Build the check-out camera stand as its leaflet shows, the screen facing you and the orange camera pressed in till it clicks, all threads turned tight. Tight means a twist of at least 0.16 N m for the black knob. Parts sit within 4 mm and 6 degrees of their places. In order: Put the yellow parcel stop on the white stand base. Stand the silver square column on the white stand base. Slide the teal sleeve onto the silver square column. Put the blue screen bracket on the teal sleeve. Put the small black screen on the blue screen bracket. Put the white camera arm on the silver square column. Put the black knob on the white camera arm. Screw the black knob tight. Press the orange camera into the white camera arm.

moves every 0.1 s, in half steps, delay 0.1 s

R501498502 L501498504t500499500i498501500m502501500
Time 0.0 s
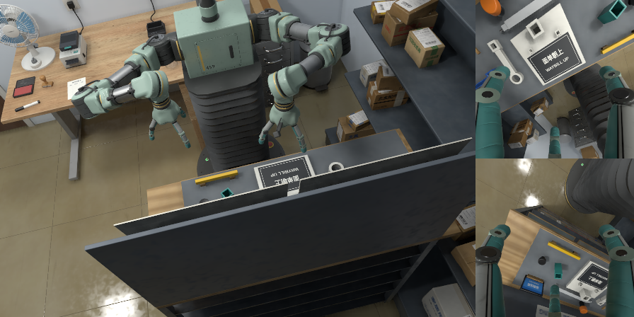C555 R411755463500600500598500519142t500418647i571541647m429541647e346719475 L509751447500600500402500481142t500582647i571459647m429459647e553702501

Lt500498500i495503501m505503501
Lt500479506i481511506m519511506
Lt500474507i481511505m519511505
Lt500477505i481511504m519511504
Lt500487501i483510501m517510501
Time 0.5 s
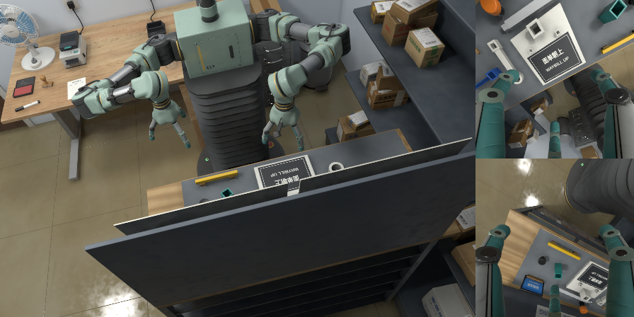C555 R411755463500600500598500519142t500418647i571541647m429541647e346719475 L509751447500600500402500481107t500560653i554469652m446469652e553702501

Lt500492500i487508500m513508500
Lt500493499i489506499m511506499
Lt500492498i492505498m508505498
Lt500490497i494504498m507504498
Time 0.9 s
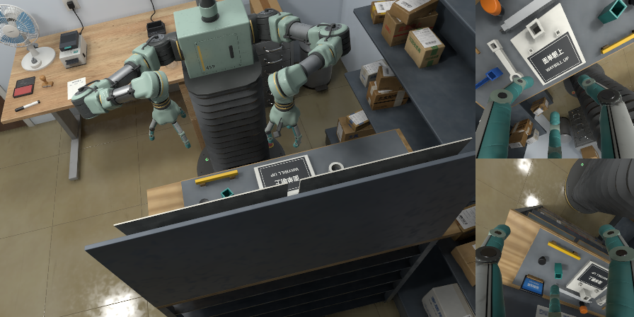C555 R411755463500600500598500519142t500418647i571541647m429541647e346719475 L509751447500600500402500481077t500550653i539478652m461478652e553702501

Lt500489496i494503497m506503497
Lt500489495i494503497m505503497
Li495503497m505503497
hold
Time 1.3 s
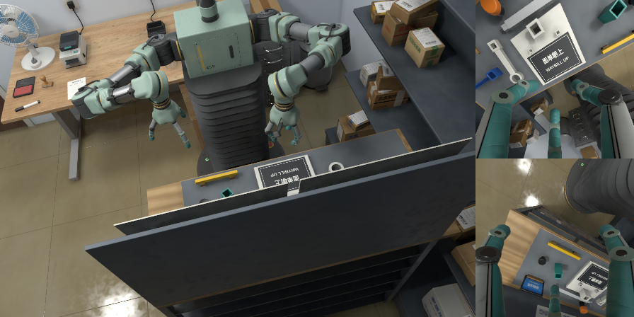C555 R411755463500600500598500519142t500418647i571541647m429541647e346719475 L509751447500600500402500481055t500536648i531482649m469482649e553702501

Lt500499500
hold
hold
L499496504
hold
hold
L501496504
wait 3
Rt500501499i498499499m502499499
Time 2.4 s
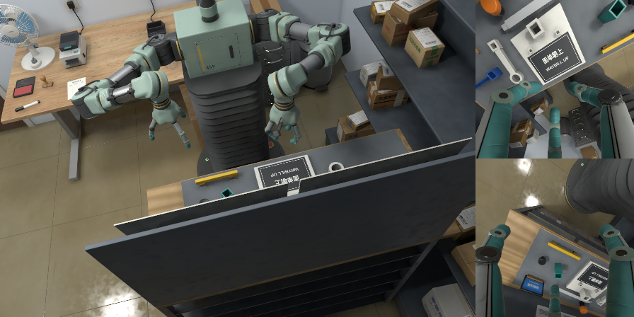C555 R411755463500600500598500519142t500418647i571541647m429541647e346719475 L509751447500600500402500481048t500532647i528484647m472484647e553702501

Rt500507502i489493504m511493504
Rt500508502i481489505m519489505
Rt500509502i481489504m519489504
Rt500506501i481489503m519489503
Rt500506501i481489501m519489501
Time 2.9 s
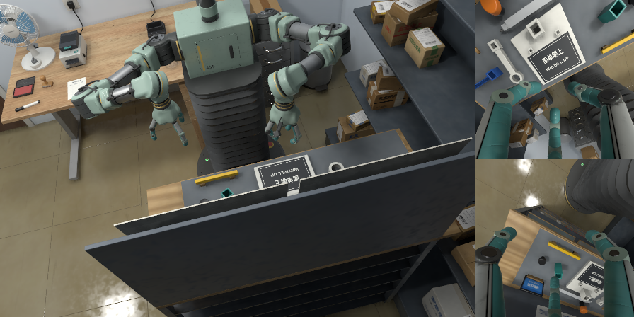C555 R411755463500600500598500519112t500428649i552530651m448530651e346719475 L509751447500600500402500481048t500532647i528484647m472484647e553702501

Rt500506500i481489499m519489499
Rt500507500i481489498m519489498
Rt500507499i481489496m519490496
Rt500510499i483490496m517490496
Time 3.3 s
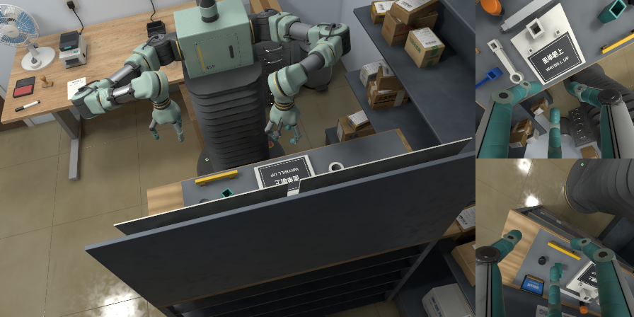C555 R411755463500600500598500519072t500436649i529517651m471517651e346719475 L509751447500600500402500481048t500532647i528484647m472484647e553702501

Rt500511498
Rt500509498i494497498
hold
hold
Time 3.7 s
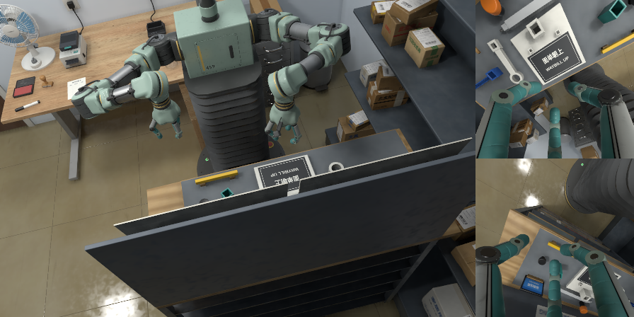C555 R411755463500600500598500519042t500448647i516509647m484509647e346719475 L509751447500600500402500481048t500532647i528484647m472484647e553702501

hold
R501496504
R502494506
hold
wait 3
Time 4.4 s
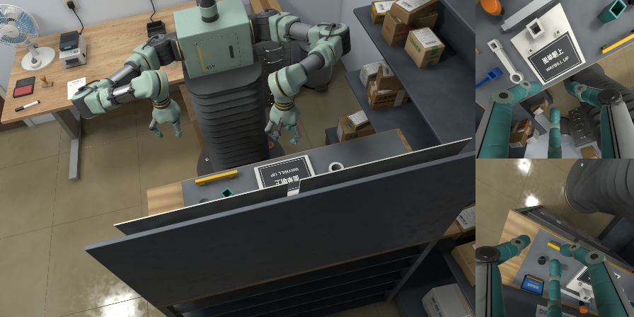C555 R411755464500600500598500519041t500449647i515509647m485509647e346718475 L509751447500600500402500481048t500532647i528484647m472484647e553702501

B503499503
B512497510
B524495518
B530494523
B528494522
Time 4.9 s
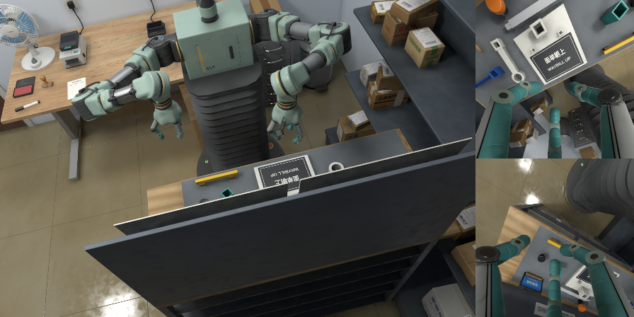C555 R415754457500600500598500522041t500449647i515509647m485509647e350718462 L513750444500600500402500478048t500532647i528484647m472484647e556702498

B517496514
hold
B501500501
B501500501
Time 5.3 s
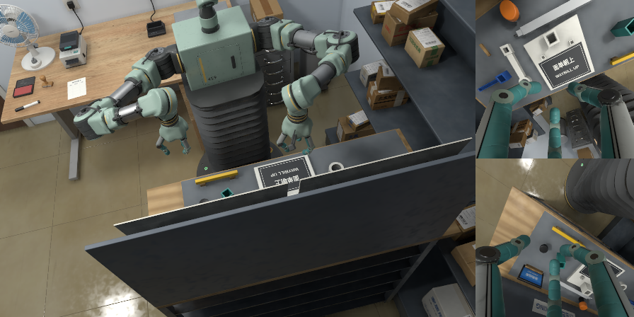C555 R419756446500600501597500525041t500449647i515509647m485509647e353718456 L517752436500600501403501475048t500532647i528484647m472484647e558702496

B502500502
R504504488 B504499503
B506499504
B507498505
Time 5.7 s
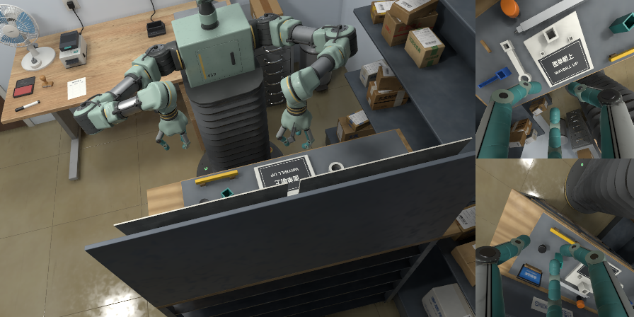C555 R420755448500600500597500526041t500449647i515509647m485509647e354718453 L518751439500600500403500474048t500532647i528484647m472484647e558702495

B507498506
B508498506
B508498507
B509498507
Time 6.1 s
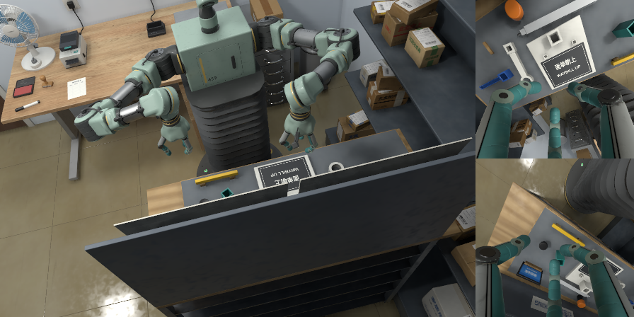C555 R421755444500600500596500527041t500449647i515509647m485509647e355718450 L520751437500600500404500473048t500532647i528484647m472484647e559702495

B510498508
L500500500 B511498508
B511498509
B511498509
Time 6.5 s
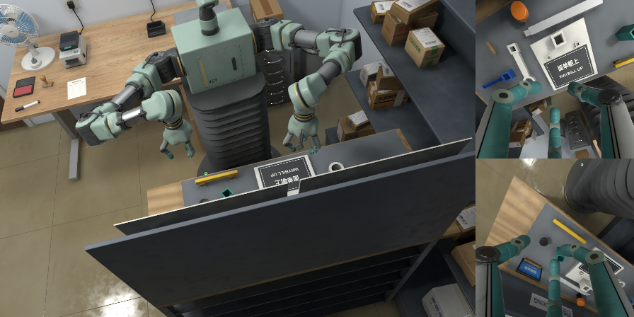C555 R424755440500600500596500530041t500449647i515509647m485509647e358718444 L523751434500600500404500471048t500532647i528484647m472484647e560702493

B511497509
B511497509
B511498509
B511498508
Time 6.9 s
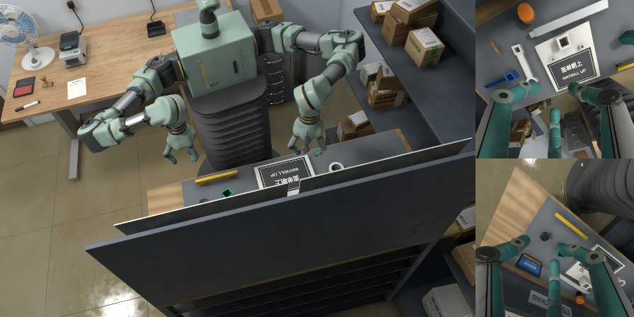C555 R427755435500600500595500532041t500449647i515509647m485509647e361718437 L526751432500600500405500468048t500532647i528484647m472484647e562702491

B511497508
B510497508
B510498508
B509498507
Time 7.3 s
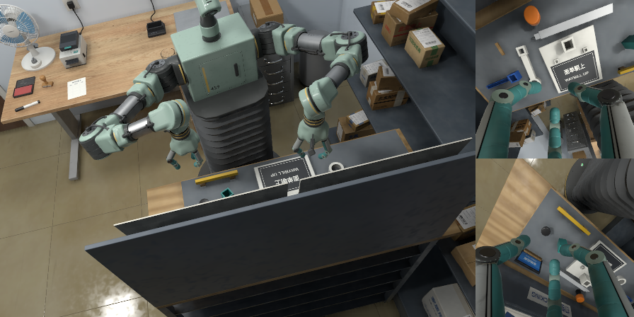C555 R430755430500600500594500534041t500449647i515509647m485509647e364718430 L529751429500600500406500466048t500532647i528484647m472484647e564702490

B509498507
B508498506
B507499506
B506499505
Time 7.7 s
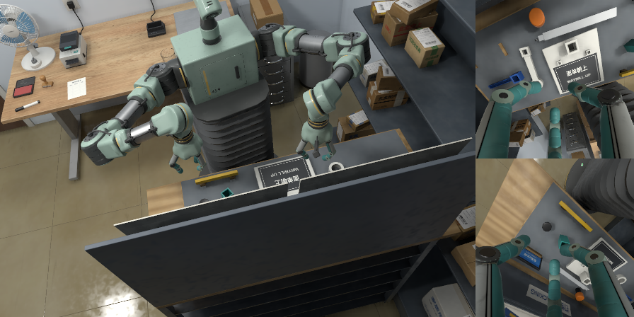C555 R433755426500600500593500536041t500449647i515509647m485509647e367718425 L532751427500600500407500464048t500532647i528484647m472484647e566702488

B505499504
B504499503
B503499503
hold
